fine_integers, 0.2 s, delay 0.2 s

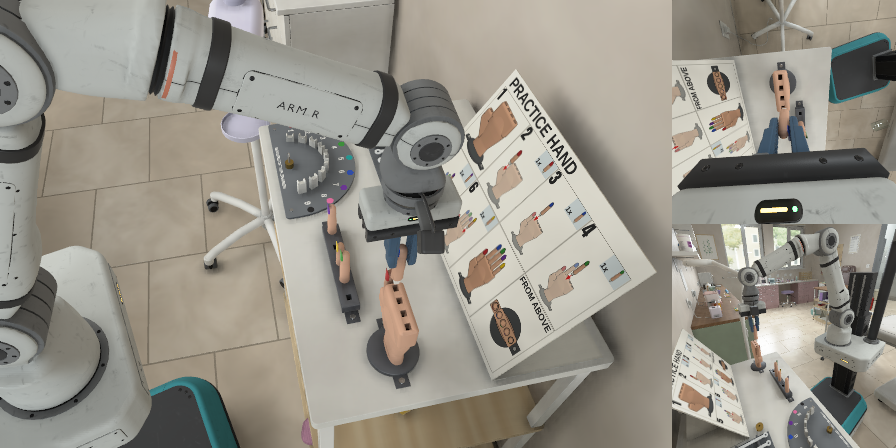R 548 -164 236, 1 0 -100, -97 25 -1, 15. Camera 286 -492 817, 28 56 -78, 90 -44 1
54840,-16381,23604,-19237,24806,-118,1488

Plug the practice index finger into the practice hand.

55365,-16019,22462,-19215,24779,-236,0
